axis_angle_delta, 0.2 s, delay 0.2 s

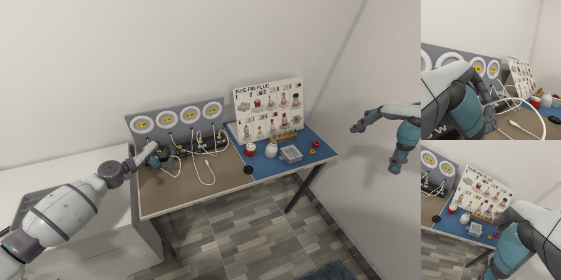R 427 -477 382, 0 0 -100, 100 0 0, 119, tips 21 -14 152, 30 130 154, 6 130 155. L 659 108 111, 12 -81 -57, -86 21 -47, 0, tips 24 -45 133, 27 -70 135, 9 -56 78. Base. Head -5 46. Camera 134 -7 748, 69 -6 -72, -9 -100 0

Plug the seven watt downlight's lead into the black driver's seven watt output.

right position: 0.0 0.0 0.0
left position: 2.6 -2.1 -0.1; rotation: -0.46 0.26 0.85 29.8; gripper: 0.0; thumb: 0.1 -0.5 -0.2; index: 0.1 0.6 -0.3; middle: 0.0 0.1 0.1
base: 0.0 0.0 0.0
head: -0.1 0.0
